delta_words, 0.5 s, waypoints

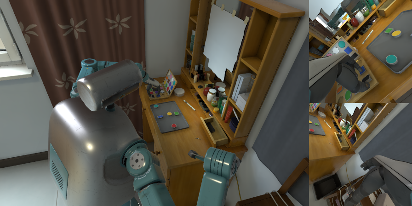R 242 651 389, 0 100 0, 76 0 65, 96, tips 15 -12 123, 21 106 124, 4 106 125. L -1 843 1112, 0 100 0, -97 0 -23, 23, tips 15 -20 124, 15 -74 126, 7 -43 74. Base. Camera 877, 0 64 77, 100 0 0

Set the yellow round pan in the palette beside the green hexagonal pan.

R right 0 L left 1 up 11 near 1 ccw 1 close 1t500500500i500500500m500500500 B500500499
